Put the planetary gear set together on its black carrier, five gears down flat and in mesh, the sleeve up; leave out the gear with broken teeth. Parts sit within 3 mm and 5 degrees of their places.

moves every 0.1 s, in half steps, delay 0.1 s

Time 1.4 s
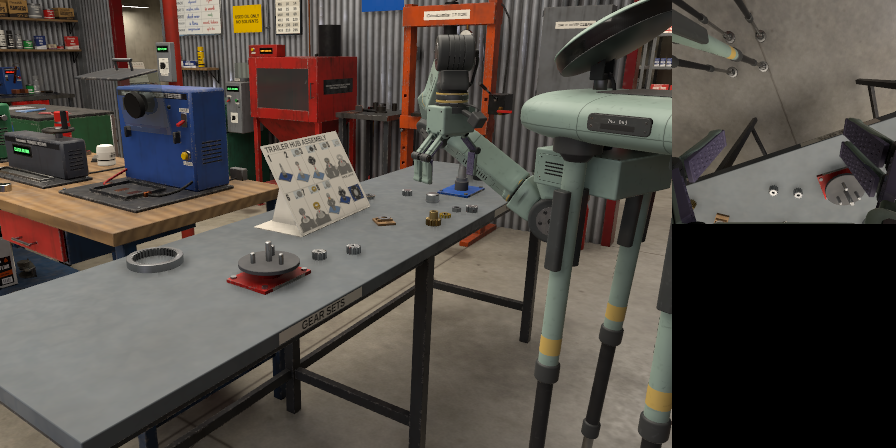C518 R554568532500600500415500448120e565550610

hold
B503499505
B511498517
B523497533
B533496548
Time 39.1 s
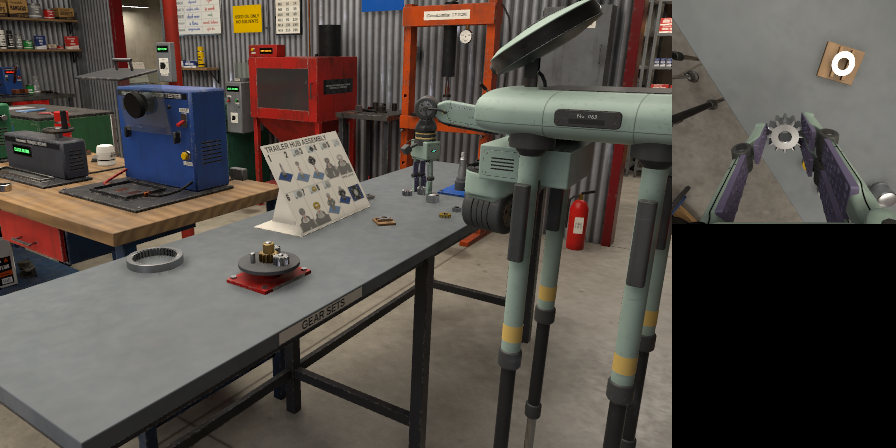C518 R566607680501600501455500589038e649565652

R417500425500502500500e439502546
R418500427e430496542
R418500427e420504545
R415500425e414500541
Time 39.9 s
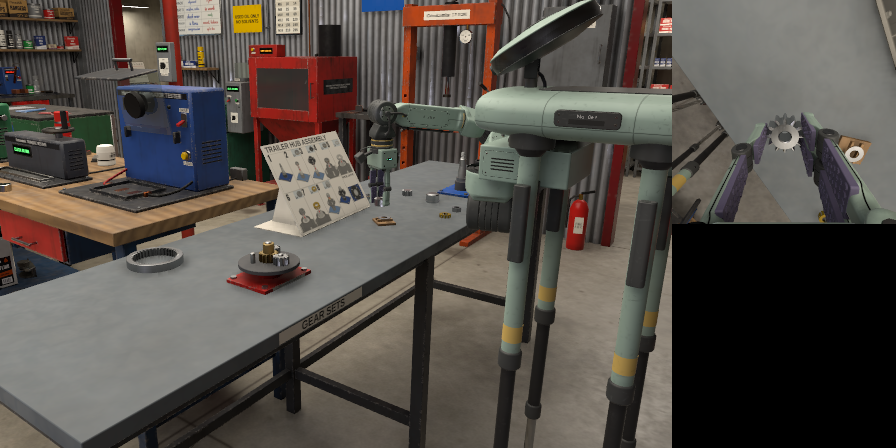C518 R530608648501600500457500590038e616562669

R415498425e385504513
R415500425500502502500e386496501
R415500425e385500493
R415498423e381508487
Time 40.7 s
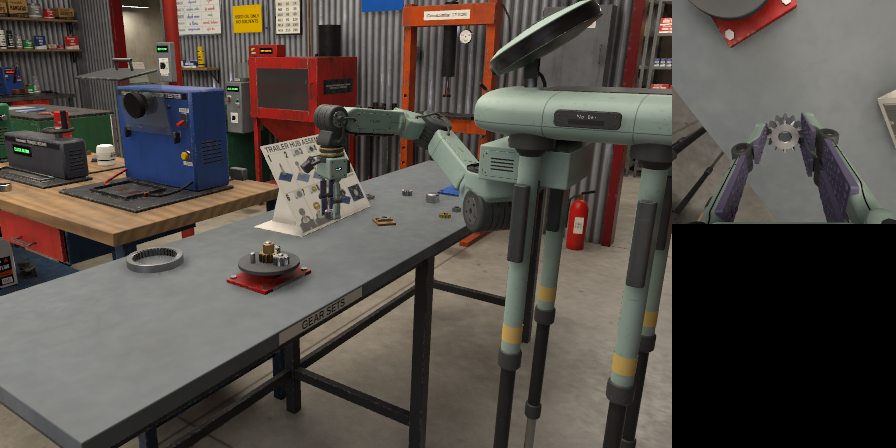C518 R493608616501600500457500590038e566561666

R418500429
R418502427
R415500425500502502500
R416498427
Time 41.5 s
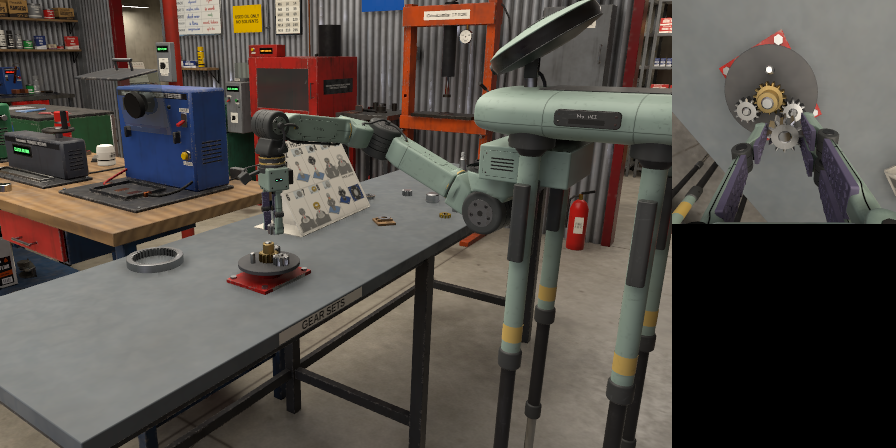C518 R456608582502600500459500591038e524564633

R449520457
R471528478
R486530493
R496520502
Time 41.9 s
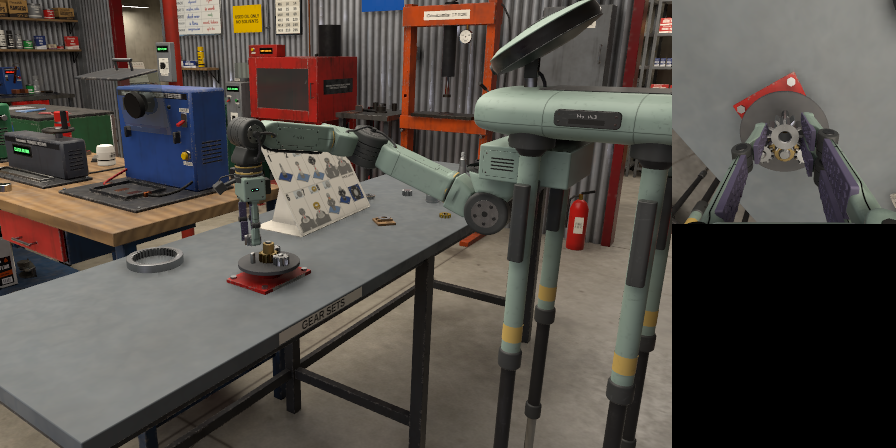C518 R447612573501600501459500591038e519567625

R500508504
R500500502500502500500
hold
hold
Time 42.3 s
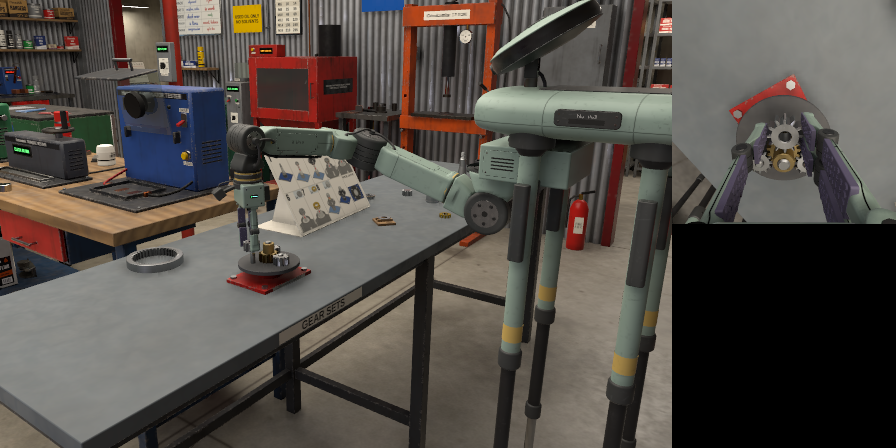C518 R447615574501600500460500592038e518568626

hold
R502500502
R504504502
R502508500
R500510500
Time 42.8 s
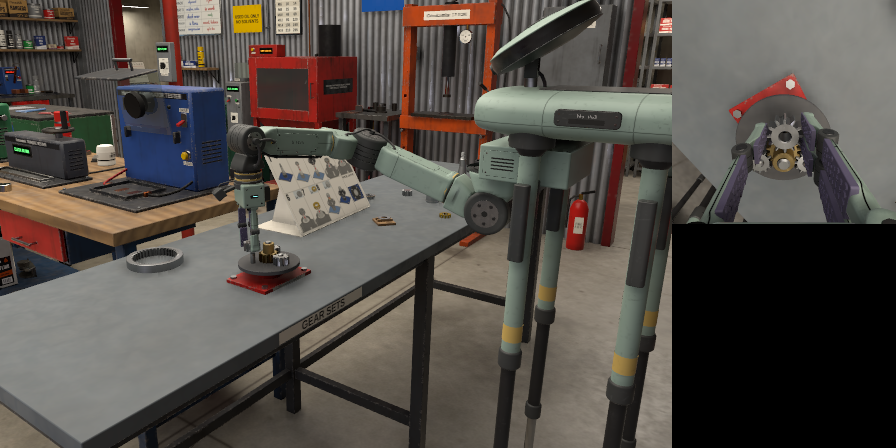C518 R447615574500600500460500592038e519568627

R500510500
R500510500
R500512500
R500512500
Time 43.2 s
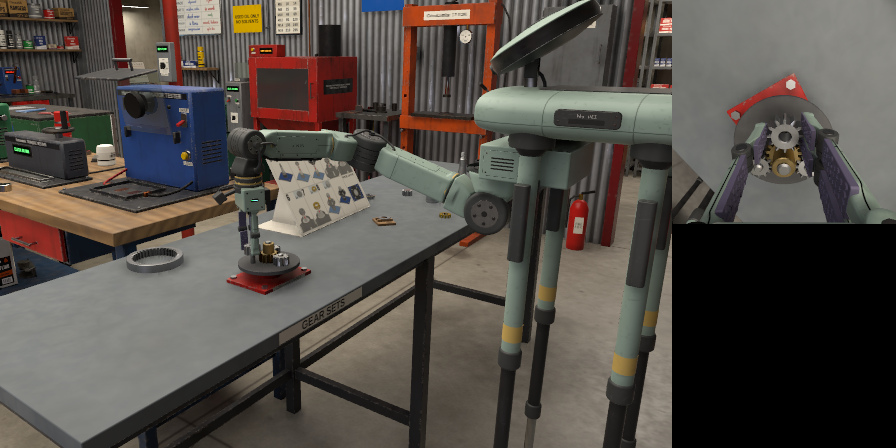C518 R447617574501600500460500592038e519569627

R500512500
R500510500
R500510500
R500510500
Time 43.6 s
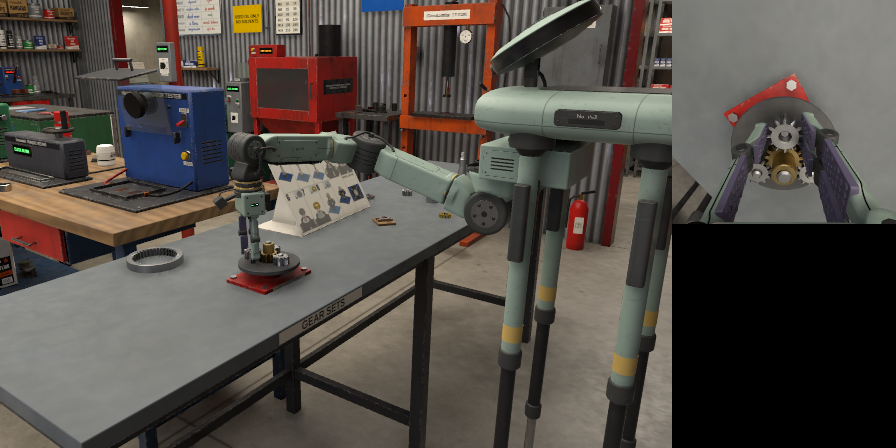C518 R447620574501600500460500592038e518571627

R500510500
R500510500
R500510500
R500508500
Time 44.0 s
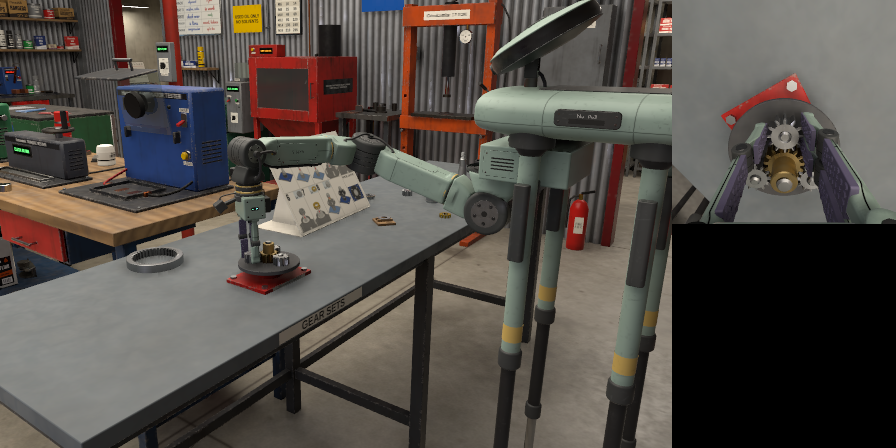C518 R447622574501600500460500592038e518571628

hold
hold
R500502500500500500510
R500502500500500500509
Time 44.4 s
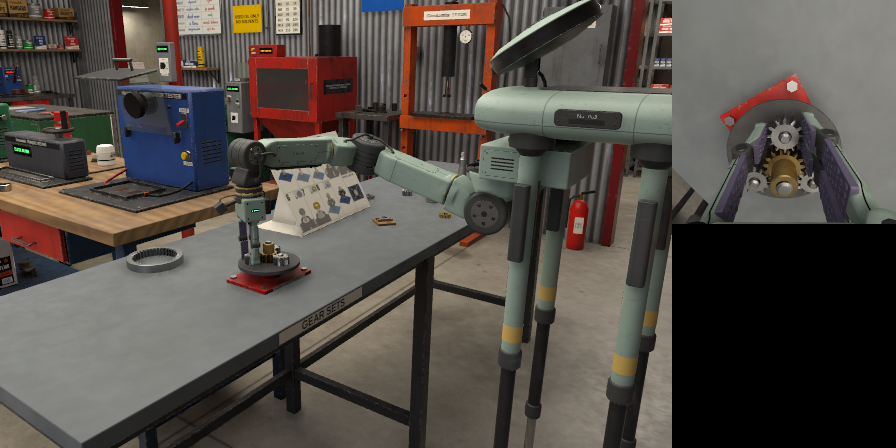C518 R447623574500600500460500592039e518572628

hold
hold
R500494500
R500482500
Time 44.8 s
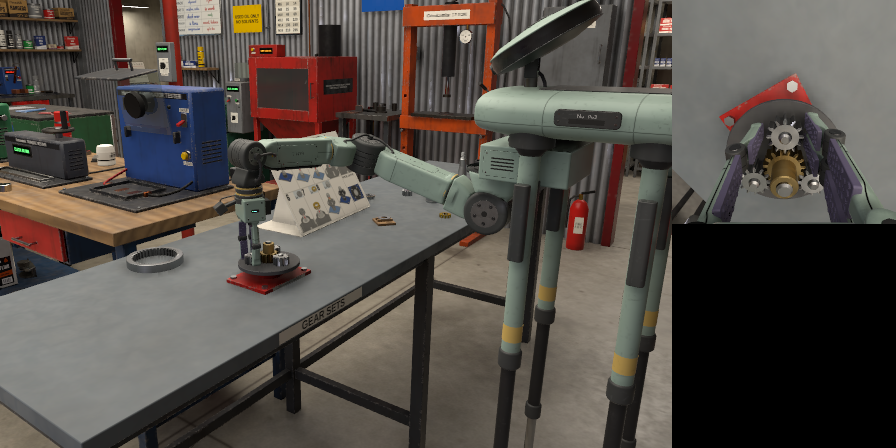C518 R447623574501600500460500592047e518572628

R500462500
R502442500
R500436500500500502489
R500448500
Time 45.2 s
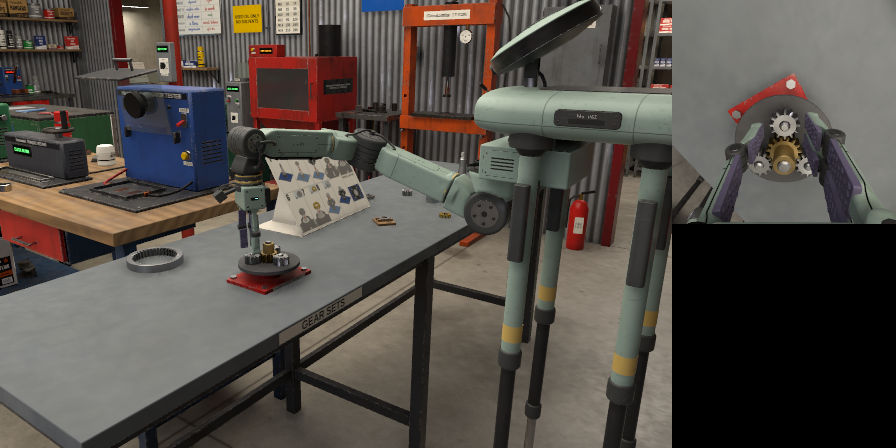C518 R447613574500600500460500592047e519567626

R500470500
R500488500
hold
hold
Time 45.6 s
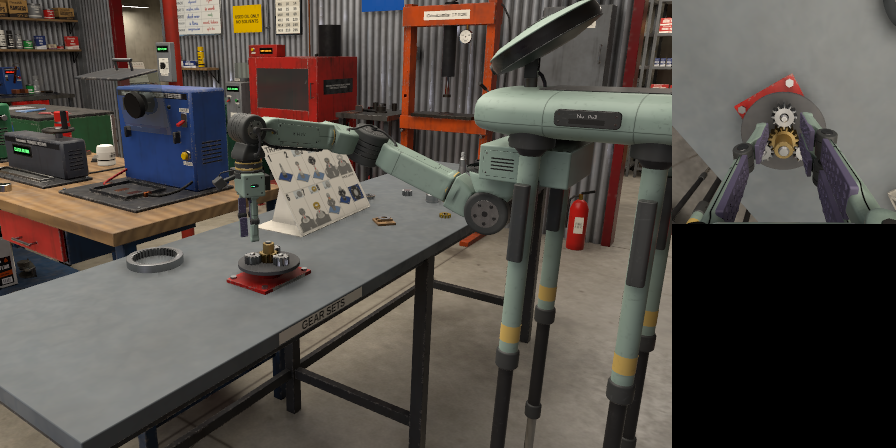C518 R447609574500600500460500592036e519565625

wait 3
B501503500
B501507500
B502511500
B503515500
